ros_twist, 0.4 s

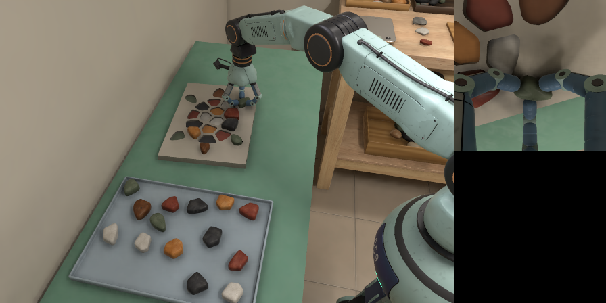R 453 -533 23, -1 -1 -100, -82 -57 1, 27, tips 0 -22 132, 18 10 133, -19 10 133. Base. Camera 382 474 765, 9 -72 -69, -99 -11 -1

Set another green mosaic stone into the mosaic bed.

twist: {linear: {x: 0.000, y: 0.000, z: -0.003}, angular: {x: 0.00, y: 0.00, z: 0.00}}
gripper: {position: 0.026}
thumb: {thumb_x: 0.000, thumb_y: -0.013, thumb_z: 0.006}
index: {index_x: 0.021, index_y: 0.006, index_z: 0.009}
middle: {middle_x: -0.023, middle_y: 0.012, middle_z: 0.012}
cmd_vel: {linear: {x: 0.000, y: 0.000}, angular: {z: 0.000}}
